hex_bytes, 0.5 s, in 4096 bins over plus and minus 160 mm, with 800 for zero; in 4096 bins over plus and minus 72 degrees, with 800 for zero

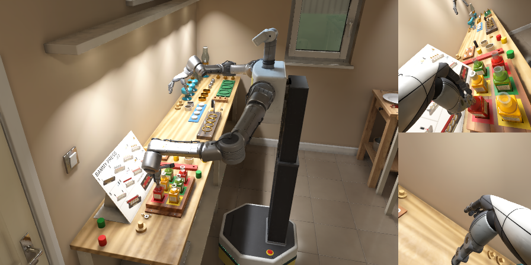R -139 765 1992, 0 100 0, -98 0 21, 104, tips 9 -10 133, 25 112 135, 7 113 135, -11 113 131. L -205 925 1216, 5 99 10, 27 9 -96, 6, tips 16 -38 133, 27 -60 137, 7 -59 133, -11 -46 60. Base. Camera 1915, 0 48 88, 100 0 0

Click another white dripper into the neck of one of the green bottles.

8047FC7FD80080080000080080080080080080080080080080080080090E62F67A7F87F77F9AF27EB87380D7FA7597F580075181880082787E800800800
